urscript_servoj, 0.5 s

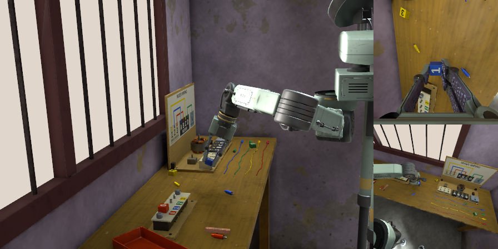R joints -77 106 77 136 90 78 19, 639 35 115, 38 3 -92, -92 -12 -38, 25. Torso joints 619. Base. Camera 307 1441 556, 28 -94 -21, -96 -27 -4
servoj([-1.3354, 1.8545, 1.3387, 2.3685, 1.5712, 1.3648, 0.3378])
rq_move(203)
set_torso([0.619])
set_base([0.000, 0.000, 0.0000])

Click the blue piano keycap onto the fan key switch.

servoj([-1.5651, 1.8178, 1.4158, 2.3946, 1.9066, 1.2691, 0.5187])
rq_move(254)
